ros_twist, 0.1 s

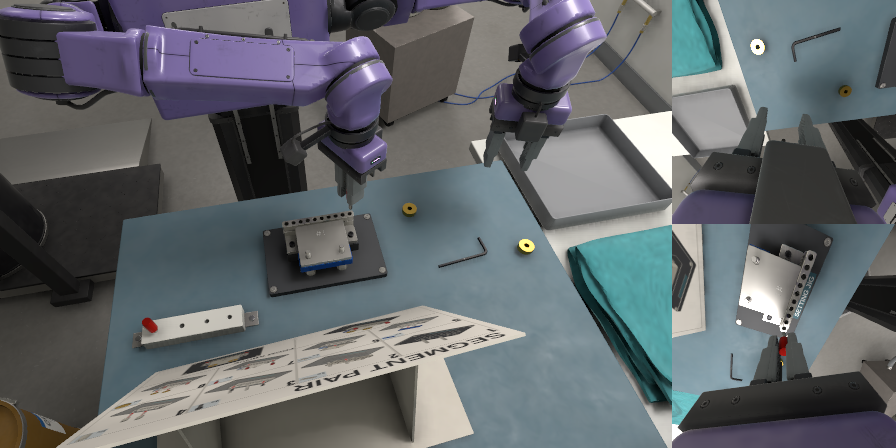R 399 142 1023, 0 0 -100, -88 -48 0, 13. L 403 399 1041, 0 0 -100, -36 -93 0, 46. Base. Camera 817 40 1537, -57 10 -81, 21 98 -2

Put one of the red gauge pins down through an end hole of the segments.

right_twist: {linear: {x: 0.000, y: 0.000, z: 0.000}, angular: {x: 0.00, y: 0.00, z: 0.00}}
right_gripper: {position: 0.000}
left_twist: {linear: {x: 0.000, y: 0.000, z: 0.000}, angular: {x: 0.00, y: 0.00, z: 0.00}}
left_gripper: {position: 0.046}
cmd_vel: {linear: {x: 0.000, y: 0.000}, angular: {z: 0.00}}
